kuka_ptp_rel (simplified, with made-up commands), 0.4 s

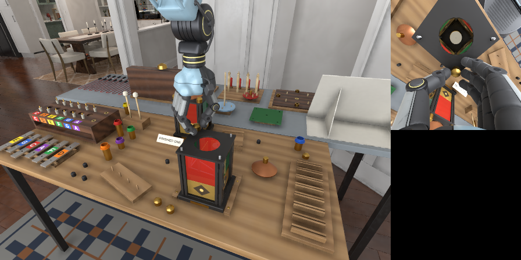R joints 27 24 10 107 -5 50 -141, 643 -201 216, -1 1 -100, -58 81 1, 22, tips 0 -24 176, 30 20 178, 0 22 178, -30 19 178. Torso joints 481. Base. Camera 99 -362 541, 81 25 -53, 27 -96 -4

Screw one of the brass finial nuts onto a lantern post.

PTP_REL {A1 -0.81, A2 -0.13, A3 -0.99, A4 0.13, A5 0.55, A6 -0.18, A7 4.07}
GRIP(2.8)
SET_thumb({thumb_x 0.0, thumb_y 17.7, thumb_z -8.2})
SET_index({index_x 0.0, index_y -11.2, index_z -4.4})
SET_middle({middle_x 0.0, middle_y -11.9, middle_z -4.5})
SET_ring({ring_x 0.0, ring_y -10.5, ring_z -4.2})
